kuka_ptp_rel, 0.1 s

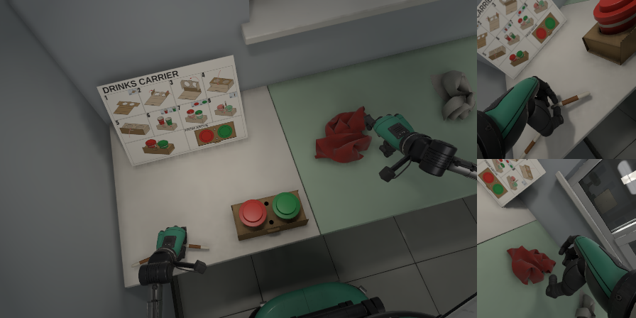R joints 59 67 -60 123 35 -61 45, 528 -221 217, 27 -10 -96, 94 24 24, 31, tips 16 15 107, 16 78 108, 6 43 74, -10 40 66, -21 39 60. L joints -15 52 8 108 57 -51 -7, 422 378 31, -2 -2 -100, -97 26 1, 0, tips 17 -35 106, 19 -55 108, 7 -44 67, -10 -42 60, -22 -40 54. Torso joints 276. Base. Camera 189 211 1035, 42 -6 -90, -25 -97 -5

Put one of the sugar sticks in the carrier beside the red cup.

R: PTP_REL {A1 0.02, A2 -0.07, A3 -0.01, A4 -0.01, A5 -0.02, A6 -0.07, A7 0.00}
R: GRIP(30.4)
L: PTP_REL {A1 2.07, A2 -1.22, A3 -3.52, A4 3.74, A5 -10.20, A6 -4.25, A7 5.55}
